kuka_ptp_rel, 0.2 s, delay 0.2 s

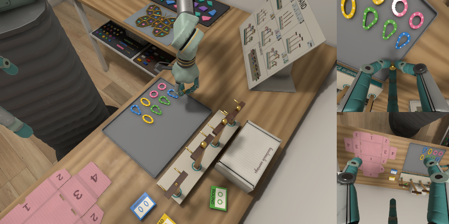R joints 106 10 -84 92 -116 122 132, 452 23 436, 0 0 -100, 0 100 0, 142, tips 0 -82 147, 71 41 147, -71 41 147. L joints 20 71 -44 105 93 -88 46, 358 457 75, 0 -1 -100, -99 15 0, 11, tips 0 13 146, 12 -7 147, -12 -7 146. Torso joints 497. Base. Camera 742 191 690, -46 23 -86, 50 87 -3

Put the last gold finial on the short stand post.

R: PTP_REL {A1 0.01, A2 0.00, A3 0.02, A4 0.06, A5 0.00, A6 0.01, A7 0.06}
L: PTP_REL {A1 7.72, A2 -3.52, A3 -1.82, A4 -1.35, A5 4.82, A6 -8.22, A7 5.26}
L: GRIP(0.0)
